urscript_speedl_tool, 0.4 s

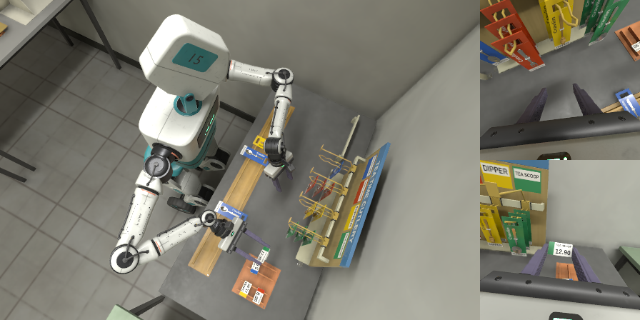R 146 1124 40, 82 33 -47, -49 0 -87, 60. L 260 1174 340, 33 90 -29, -68 1 -73, 67. Base. Camera 1311, 5 93 35, 100 -5 0

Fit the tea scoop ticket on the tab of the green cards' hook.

speedl(in_tool([0.125, -0.099, -0.075, 0.04, 0.72, 0.01]), a=5) # right
rq_move(141) # right
speedl(in_tool([-0.153, -0.080, -0.023, -0.40, -0.90, 1.75]), a=5) # left
rq_move(123) # left
set_base([0.000, 0.000, 0.000])
